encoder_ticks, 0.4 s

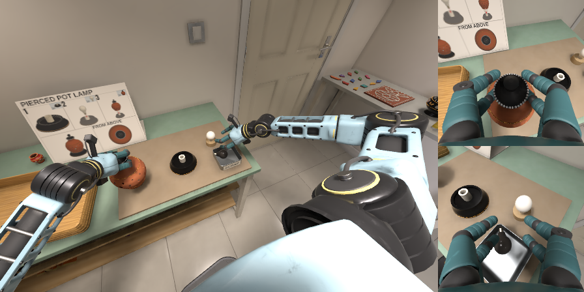R joints 38 83 -63 107 -97 21 -98, 525 -335 113, 65 35 -67, 47 -88 0, 41, tips 18 -29 131, 19 29 131, -19 29 131, -19 -29 131. L joints 41 33 -49 110 -152 65 -57, 583 63 197, 71 -33 -62, -42 -91 0, 32, tips 19 24 131, 19 -24 131, -19 -28 132, -19 28 132. Torso joints 711. Base. Camera 118 -44 629, 55 -37 -75, -55 -83 0
2477,2995,1334,3269,944,2282,933,41,18,-29,131,19,29,131,-19,29,131,-19,-29,131,2517,2421,1490,3301,316,2786,1395,32,19,24,131,19,-24,131,-19,-28,132,-19,28,132,711,0,0,2048

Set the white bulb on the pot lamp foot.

2491,2901,1358,3201,717,2321,1182,42,18,-29,131,19,29,131,-19,30,131,-19,-30,131,2517,2422,1490,3305,316,2789,1396,32,19,24,131,19,-24,131,-19,13,114,-19,-13,113,711,0,0,2048
